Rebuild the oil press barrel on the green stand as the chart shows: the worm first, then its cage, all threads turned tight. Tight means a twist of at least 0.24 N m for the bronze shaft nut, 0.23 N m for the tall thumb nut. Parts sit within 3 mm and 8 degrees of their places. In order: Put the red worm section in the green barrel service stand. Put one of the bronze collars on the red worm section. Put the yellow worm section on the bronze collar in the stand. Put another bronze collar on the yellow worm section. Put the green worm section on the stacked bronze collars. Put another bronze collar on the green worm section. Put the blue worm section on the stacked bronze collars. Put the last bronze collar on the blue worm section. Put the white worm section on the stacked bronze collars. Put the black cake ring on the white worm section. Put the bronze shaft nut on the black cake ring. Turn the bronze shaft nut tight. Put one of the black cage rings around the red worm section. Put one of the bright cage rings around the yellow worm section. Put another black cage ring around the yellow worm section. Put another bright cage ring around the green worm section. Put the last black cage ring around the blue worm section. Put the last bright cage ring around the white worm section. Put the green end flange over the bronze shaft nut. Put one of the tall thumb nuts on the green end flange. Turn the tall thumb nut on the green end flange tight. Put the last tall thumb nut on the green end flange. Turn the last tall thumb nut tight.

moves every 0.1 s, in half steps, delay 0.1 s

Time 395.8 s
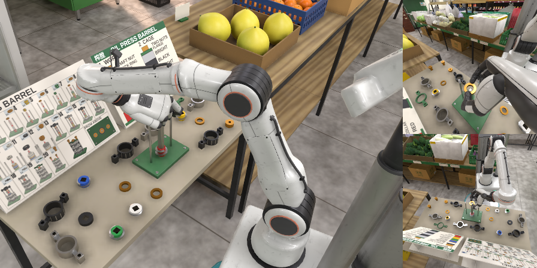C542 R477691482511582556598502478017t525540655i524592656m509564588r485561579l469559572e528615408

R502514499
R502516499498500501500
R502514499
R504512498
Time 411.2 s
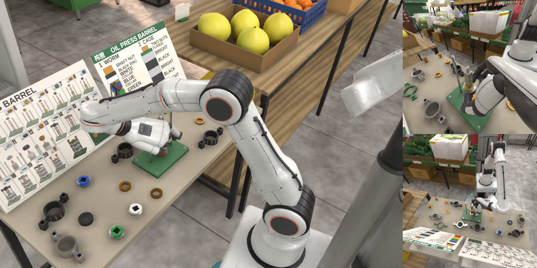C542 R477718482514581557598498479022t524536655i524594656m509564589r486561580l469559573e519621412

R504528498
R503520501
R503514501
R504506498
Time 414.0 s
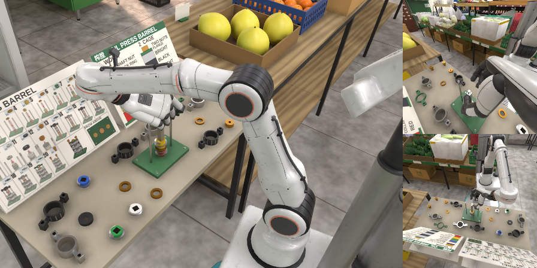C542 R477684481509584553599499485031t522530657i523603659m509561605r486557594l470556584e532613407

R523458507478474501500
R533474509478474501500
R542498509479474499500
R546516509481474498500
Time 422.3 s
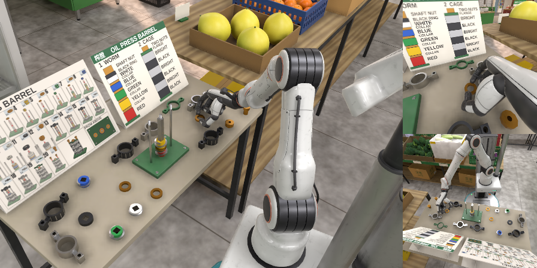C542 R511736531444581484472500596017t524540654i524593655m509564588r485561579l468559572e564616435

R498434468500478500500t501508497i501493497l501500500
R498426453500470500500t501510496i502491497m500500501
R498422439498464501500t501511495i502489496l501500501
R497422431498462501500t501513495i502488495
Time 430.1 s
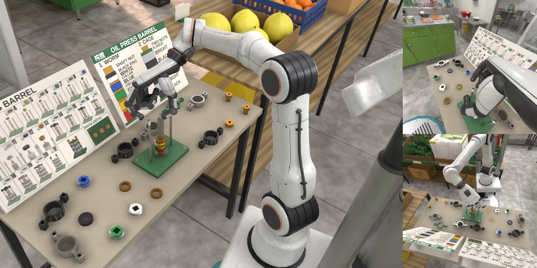C542 R471687464509589455401503487031t523530658i523602659m509562605r486557594l470555585e551609416

R475524428506462504500
R477524427506462504500
R478524429506464504500
R478522429505464506500
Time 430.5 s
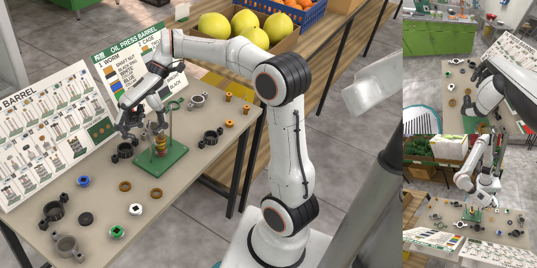C542 R466692449519591464409503459031t523530658i523602659m509562605r486557594l470555585e547609414

R478522429505464506500
R480524428505462506500
R480524428505464506500
R480524428503464507500
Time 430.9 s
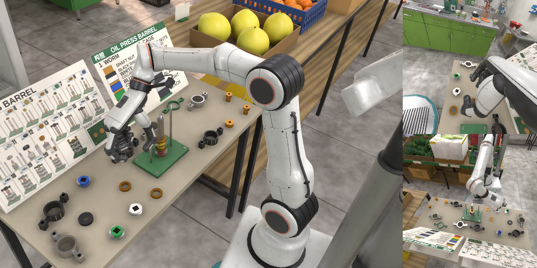C542 R461698434524594475424503435031t523530658i523602659m509562605r486557594l470555585e543610411

R480522428503462507500
R479522430503464507500
R480524432502464508500
R482528433502464508500
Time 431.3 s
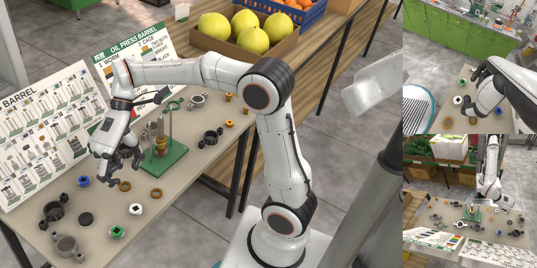C542 R455703419525596486445502417031t523530658i523602659m509562605r486557594l470555585e537611408

R483534435502464508500
R486542441500464509500
R488552450500464509500
R490558460500464509500
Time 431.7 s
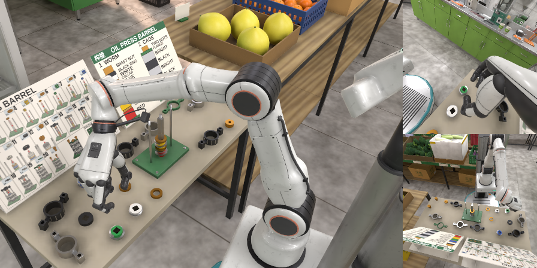C542 R452711408523597493467501406031t523530658i523602659m509562605r486557594l470555585e532613407

R493562470500464509500
R498566481500464509500
R500562491499474507500
R502550495497488503500
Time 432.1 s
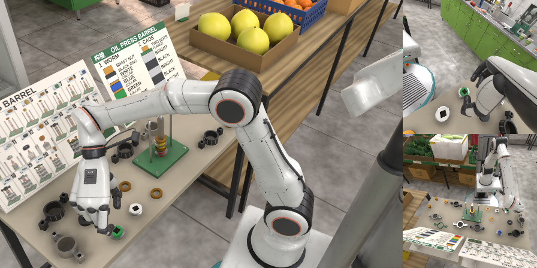C542 R449727401518598501497501400031t523530658i523602659m509562605r486557594l470555585e521618406

R502532499
R503516501
hold
hold
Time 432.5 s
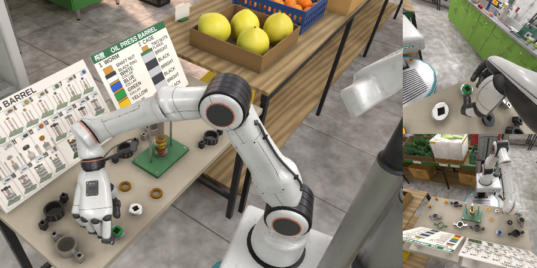C542 R449733400518598500500500400031t523530658i523602659m509562605r486557594l470555585e519620406

hold
hold
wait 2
R503498503
hold
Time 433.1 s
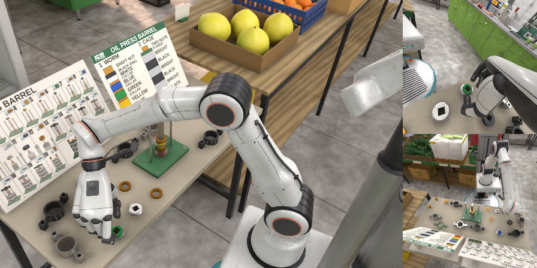C542 R449733401517599500500500400031t523530658i523602659m509562605r486557594l470555585e519620407

hold
hold
R503512497
R504522494
R504526494
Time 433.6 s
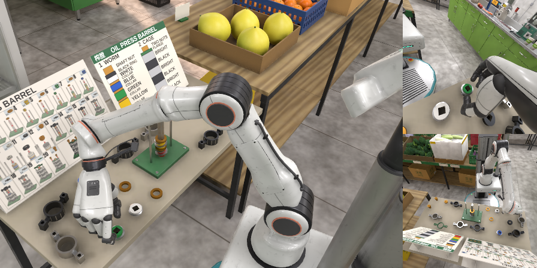C542 R449735400517598500500500400031t523530658i523602659m509562605r486557594l470555585e518620407

R503524497
R504520498
R503516501
R503508501
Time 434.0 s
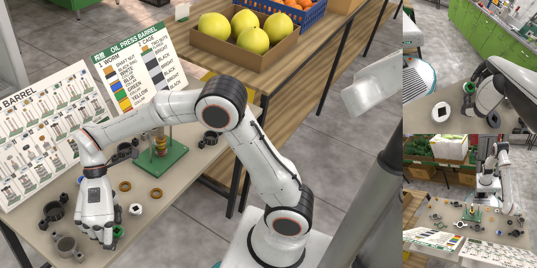C542 R450740400518598500500500400031t523530658i523602659m509562605r486557594l470555585e516622407

hold
hold
hold
Rt501503497i501498497
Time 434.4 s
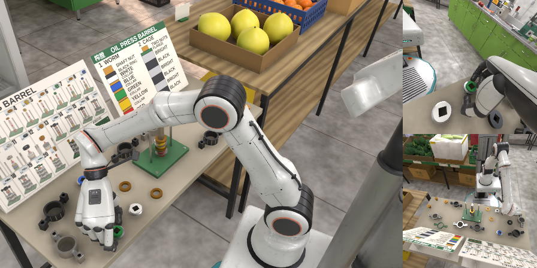C542 R450741400517599500500500400031t523530658i523602659m509562605r486557594l470555585e516622407

Rt501505497i501496497
Ri501496498
Ri500495500
Rt500501500i500495500
Rt501503500i500500499
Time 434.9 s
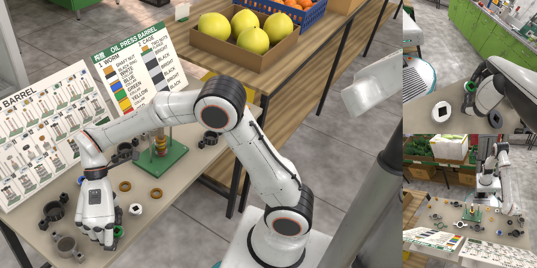C542 R450741400517599500500500400024t523535655i524597657m509562605r486557594l470555585e516622407

Rt501505499i501497499m500500499r500500499
Rt501511497i501491497m500500496r500501496l500501497
Rt501515495i502485494m500499495r500500496l501501496
Rt501516494i503484493m500500495r500500496l501501496
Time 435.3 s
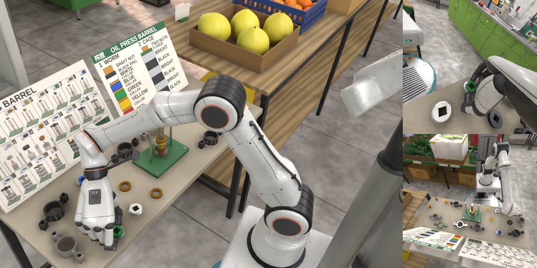C542 R450741400517599500500500400021t524537655i524596656m509562603r486557591l470556583e516622407

Rt501516495m500500495r500500496l501501496
Ri503484494m500500496r500500496
R502494499m500500496r500501496l500501497
R503480501m500500496r500501496l500501497
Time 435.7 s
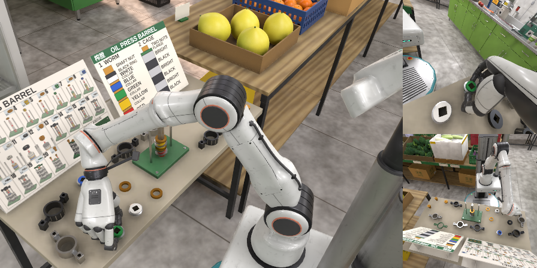C542 R450741400517599500500500400020t524538655i524596656m509562597r486557586l470557578e516622407

R502462504m500500496r500501496l500501497
R506446513501508502500m500500496r499501496l500501497
R511438524500518500500
R516440539500528500500m500502498r499502498l500501498
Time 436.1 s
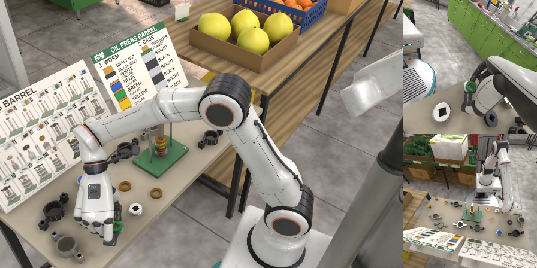C542 R450732401516599500496500400020t524538655i524596656m509562591r486559581l469559574e522617407

R522446552499534498500
R525454559499536498500
R527458563500538500500t502516494m500501499r500502499
R528458564502538499500
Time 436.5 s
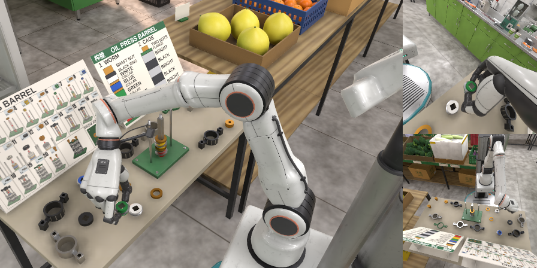C542 R455722412516599495470500405021t524538655i524596656m509564590r485560580l469559573e534612408

R527456563502538499500
R527458563502536499500
R527458563500536500500
R527460563500536500500
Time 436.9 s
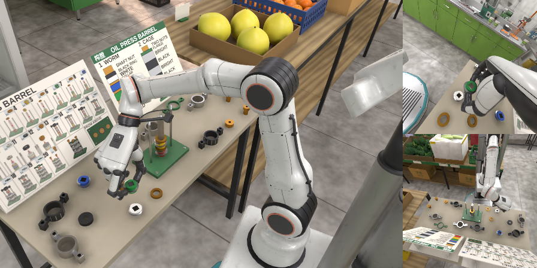C542 R460713426514599490444500417021t524538655i524596656m509564589r486561580l469559572e545609408

R527458563502538499500
R527458563502538499500
R527458563502536499500
R526460561502536499500
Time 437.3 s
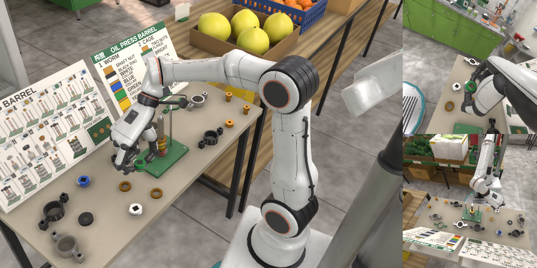C542 R466704439510599486423499437021t524538655i524596656m509564589r486561580l469559572e553606405

R526458561502536499500
R529458562502538499500
R529460562502538499500
R527460563502536499500
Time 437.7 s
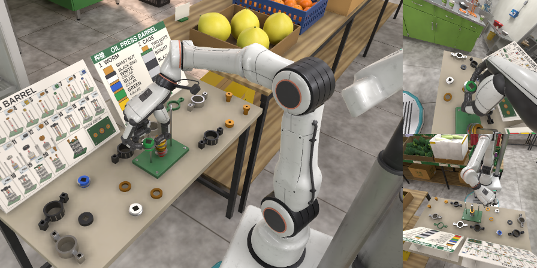C542 R472695453506599484408499461021t524538655i524596656m509564589r486561580l469559572e559605402

R525460563502536499500
R523462564502538499500
R520464566502538499500
R512472569502536499500
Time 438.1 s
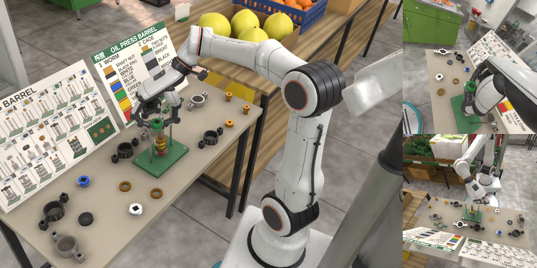C542 R477687467501598483401499489021t524538655i524596656m509564589r486561580l469559572e562605400

R505482568502532499500
R498494556502520499500
R493502543
R493504523
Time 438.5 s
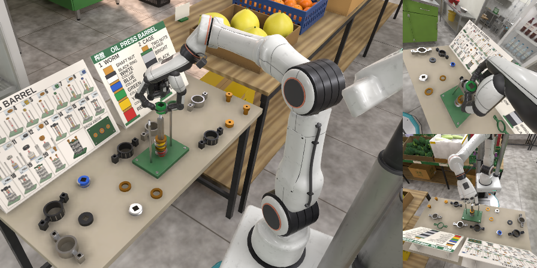C542 R478684480498598482400500508021t524538655i524596656m509564589r486561580l469559572e560605405

R498502510
hold
hold
hold
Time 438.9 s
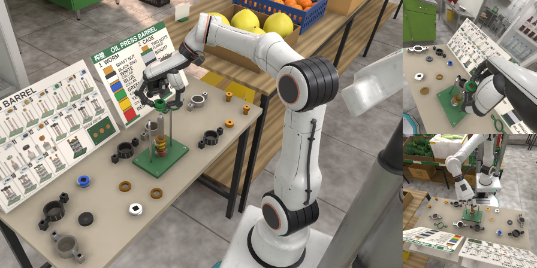C542 R477685482499598483400500508021t524538655i524596656m509564589r486561580l469559572e559606406

hold
hold
R499498498
hold
hold
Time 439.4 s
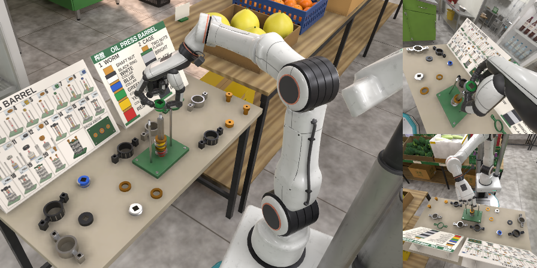C542 R477685482499599483400500508021t524538655i524596656m509564589r486561580l469559572e559606406

hold
R501512497502500499500
R502524495503502501500
R503524497
R502512499
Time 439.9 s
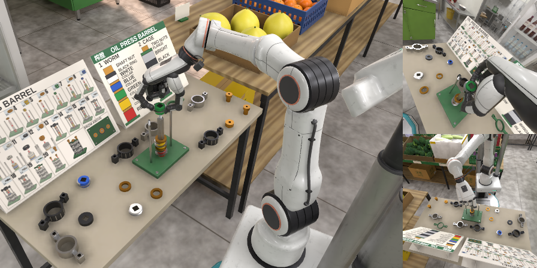C542 R477689482498599484400500509021t524538655i524596656m509564589r486561580l469559572e560605405

R502510499
R502512499
R502514499
R499514498
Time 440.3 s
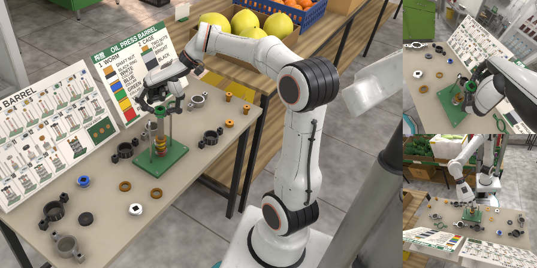C542 R477692482498599484400500509021t524538655i524596656m509564589r486561580l469559572e559606406

R501514497
R502514499
R502514499
R500512500
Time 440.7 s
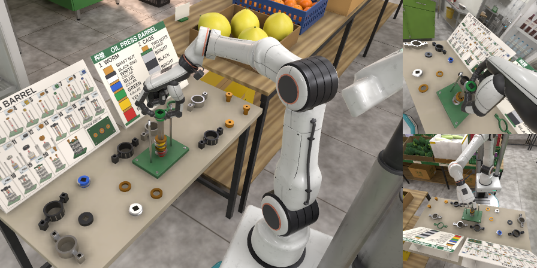C542 R477696482498599484400500509021t524538655i524596656m509564589r486561580l469559572e559606406

R500506500
R502502499
hold
hold
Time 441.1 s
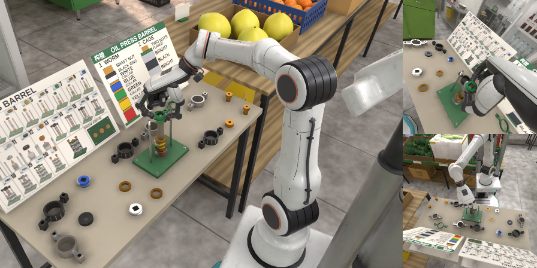C542 R477697482498599484400500509021t524538655i524596656m509564589r486561580l469559572e559606407

R500512500
R500530500
R501548497
R501554497
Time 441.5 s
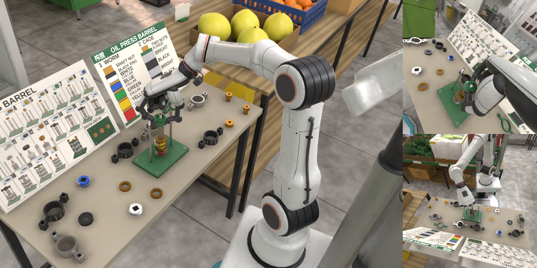C542 R477702482498599484400500509021t524538655i524596656m509564589r486561580l469559572e558606408

R502552499
R502546499
R502538499
R502528499
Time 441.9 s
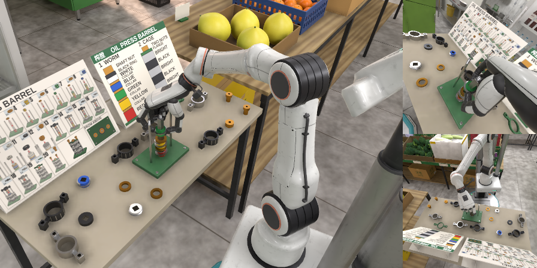C542 R477714482498599484400500509021t524538655i524596656m509564589r486561580l469559572e556607412

R502518499
R501512497
R502506499
hold
